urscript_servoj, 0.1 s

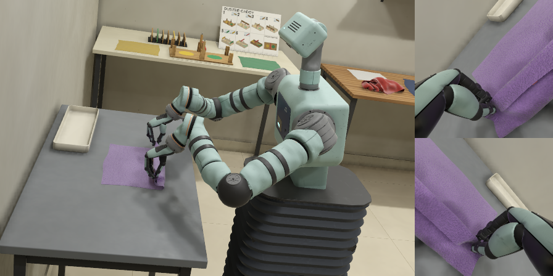R joints 48 37 -35 116 67 -119 95, 511 -132 41, -1 0 -100, 100 1 -1, 0, tips 13 30 105, 18 42 105, 2 38 105. L joints 58 44 -49 115 71 -111 104, 511 115 42, -1 0 -100, -100 0 1, 0, tips 13 -31 105, 18 -42 105, 4 -39 106. Torso joints 226. Base. Camera 583 1605 811, -13 -91 -38, -98 8 16
servoj([0.8350, 0.6489, -0.6123, 2.0228, 1.1733, -2.0710, 1.6590]) # right
rq_move(255) # right
set_thumb([0.013, 0.030, 0.105]) # right
set_index([0.018, 0.042, 0.105]) # right
set_middle([0.002, 0.038, 0.105]) # right
servoj([1.0202, 0.7667, -0.8551, 2.0078, 1.2310, -1.9455, 1.8189]) # left
rq_move(255) # left
set_thumb([0.013, -0.031, 0.105]) # left
set_index([0.018, -0.042, 0.105]) # left
set_middle([0.004, -0.039, 0.106]) # left
set_torso([0.226])
set_base([0.000, 0.000, 0.0000])

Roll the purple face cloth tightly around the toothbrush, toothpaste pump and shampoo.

servoj([0.8259, 0.6363, -0.6266, 1.9563, 1.0882, -1.9682, 1.5828]) # right
rq_move(254) # right
set_thumb([0.016, 0.060, 0.090]) # right
set_index([0.015, 0.022, 0.095]) # right
set_middle([0.005, 0.029, 0.099]) # right
servoj([1.0019, 0.7439, -0.8636, 1.9353, 1.1487, -1.8572, 1.7435]) # left
set_thumb([0.016, -0.060, 0.091]) # left
set_index([0.015, -0.023, 0.096]) # left
set_middle([0.004, -0.029, 0.099]) # left
set_base([0.000, 0.000, -0.0001])
